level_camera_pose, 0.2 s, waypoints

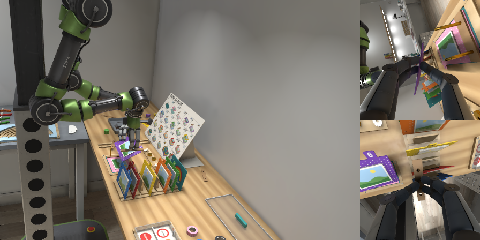R -128 648 1176, 5 98 -19, 35 -19 -92, 2, tips 0 -9 144, 12 10 146, -12 10 146. L -197 720 1366, -11 23 -97, 33 93 18, 0, tips 0 7 145, 12 -7 146, -12 -8 146. Base. Camera 1629, 5 39 92, 99 -12 0
R468662544505598481535481408002t500500500i500500500m500500500 L451680592489523403533593518000t500500500i500500500m500500500 B500500500

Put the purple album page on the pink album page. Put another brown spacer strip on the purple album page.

R463662545505598483535483408000t500508496i500494497m500494497 L446681591486512402514598510000t500490495i500508496m500507496
